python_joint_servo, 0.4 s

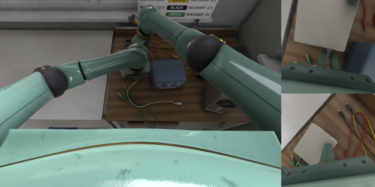R joints 69 -11 -63 22 86 -75 -11, 596 27 880, 11 29 -95, 86 -51 -6, 0. L joints 54 10 -79 77 69 -97 106, 470 23 827, 21 4 -98, 15 -99 0, 13. Torso joints 395. Base. Head 0 66. Camera 104 -1 1409, 41 0 -91, 1 -100 0
right.servo_j([1.202, -0.191, -1.108, 0.381, 1.498, -1.313, -0.189])
right.gripper.move(0.000)
left.servo_j([0.950, 0.171, -1.382, 1.349, 1.197, -1.699, 1.841])
left.gripper.move(0.013)
torso.move(0.395)
base.move(0.000, 0.000, 0.000)
head.move(0.008, 1.146)

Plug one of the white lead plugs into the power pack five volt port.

right.servo_j([1.220, -0.256, -1.093, 0.223, 1.506, -1.255, -0.296])
left.servo_j([0.949, 0.174, -1.381, 1.353, 1.197, -1.701, 1.844])
left.gripper.move(0.026)
